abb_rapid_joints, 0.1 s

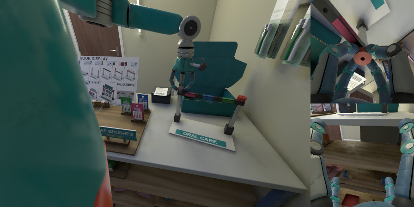R joints -9 -10 9 59 97 -75 3, 301 -62 815, 48 88 5, 62 -30 -73, 126, tips 0 -73 123, 72 0 123, 0 72 123, -72 0 123. L joints 56 71 -63 94 85 -80 78, 465 402 1033, 0 0 -100, -72 -69 0, 21, tips 0 17 122, 17 0 122, 0 -17 122, -18 0 123. Torso joints 606. Base. Head 57 30. Camera 125 76 1225, 47 73 -50, 84 -54 0
T_ROB_R: MoveAbsJ [-9.2,-9.9,8.9,58.8,96.9,-75.2,2.7], vmax, fine, tool0;
T_ROB_R: g_MoveTo 126.1;
T_ROB_R: Set_thumb [0.0,-72.6,123.2];
T_ROB_R: Set_index [72.4,0.0,123.3];
T_ROB_R: Set_middle [0.0,72.4,123.2];
T_ROB_R: Set_ring [-72.4,0.0,123.3];
T_ROB_L: MoveAbsJ [55.9,70.9,-63.2,93.7,84.7,-79.7,78.0], vmax, fine, tool0;
T_ROB_L: g_MoveTo 20.8;
T_ROB_L: Set_thumb [0.0,17.4,122.3];
T_ROB_L: Set_index [16.8,0.0,122.4];
T_ROB_L: Set_middle [0.0,-16.8,122.0];
T_ROB_L: Set_ring [-18.0,0.0,122.5];
Set_torso [605.7];
Set_base [0.0,0.0,0.0];
Set_head [57.2,30.2];

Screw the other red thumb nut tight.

T_ROB_R: MoveAbsJ [-9.2,-9.9,9.0,58.7,96.9,-75.2,2.7], vmax, fine, tool0;
T_ROB_R: Set_index [72.3,0.0,123.3];
T_ROB_R: Set_middle [0.0,72.3,123.3];
T_ROB_L: MoveAbsJ [55.9,70.9,-63.2,93.8,84.7,-79.8,48.9], vmax, fine, tool0;
T_ROB_L: g_MoveTo 5.7;
T_ROB_L: Set_thumb [0.0,0.4,112.3];
T_ROB_L: Set_index [-8.2,0.0,106.4];
T_ROB_L: Set_middle [0.0,5.8,108.5];
T_ROB_L: Set_ring [6.4,0.0,107.8];
Set_head [57.0,30.2];
